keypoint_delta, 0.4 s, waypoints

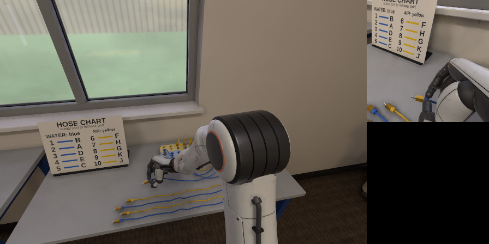R -165 699 520, -47 86 -20, -38 0 92, 0, tips 24 51 154, 26 78 157, 9 65 88, -14 62 79, -31 60 72. Base. Camera 774, 0 56 83, 100 0 0

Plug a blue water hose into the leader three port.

R490426508546523518542522526t503516492i503486491m500500500r500500499l501500500 B500500500
